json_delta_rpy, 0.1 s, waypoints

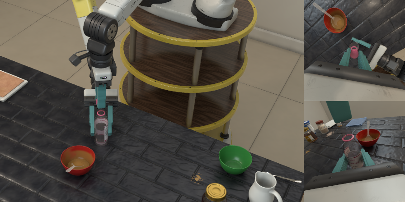R 789 52 57, 76 48 -42, 53 -85 0, 44. L 783 46 177, 0 0 -100, -76 -66 0, 26. Camera 1821 698 1164, -71 -33 -62, -46 88 6

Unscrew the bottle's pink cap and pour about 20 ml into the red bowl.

{"right": {"position": {"x": 0.6, "y": -0.1, "z": 0.1}, "rotation": {"roll": 0.2, "pitch": 0.0, "yaw": -0.2}, "grip": 0.31}, "left": {"position": {"x": -0.2, "y": 0.0, "z": -0.4}, "rotation": {"roll": 0.0, "pitch": 0.0, "yaw": -0.7}, "grip": 0.00}}
